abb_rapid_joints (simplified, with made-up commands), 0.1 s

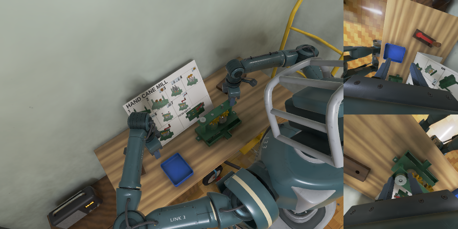R joints 84 36 -82 106 86 -96 -166, 437 -124 153, 0 0 -100, -82 57 0, 38. L joints 109 70 -93 111 -78 102 -46, 399 330 256, 0 0 -100, 100 3 0, 52. Torso joints 385. Base. Camera -23 404 1053, 53 -23 -82, -57 -81 -14
T_ROB_R: MoveAbsJ [83.6,36.0,-81.9,105.7,85.9,-95.7,-165.8], v10, fine, tool0;
T_ROB_R: g_MoveTo 37.9;
T_ROB_L: MoveAbsJ [109.4,69.6,-93.2,111.1,-78.2,101.7,-45.9], v10, fine, tool0;
T_ROB_L: g_MoveTo 52.0;
Set_torso [384.8];
Set_base [0.0,0.0,0.0];

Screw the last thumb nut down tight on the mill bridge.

T_ROB_R: g_MoveTo 0.0;
